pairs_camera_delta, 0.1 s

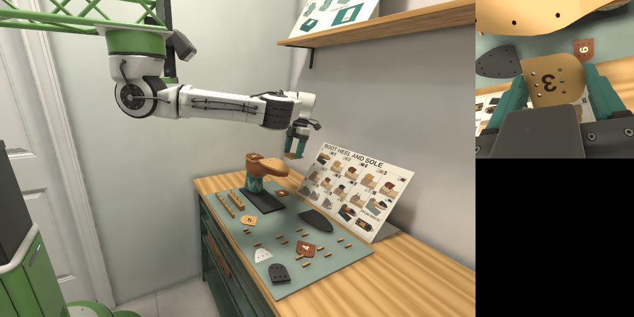R 244 -24 966, -17 94 28, -40 -33 86, 71. Base. Camera 1365, 2 -94 -35

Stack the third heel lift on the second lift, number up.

position x=-48 y=-30 z=+19 rotation rx=-0.3 ry=-1.0 rz=-0.1 grip=-10 | base forward=+0 left=+0 turn_left=+0.0
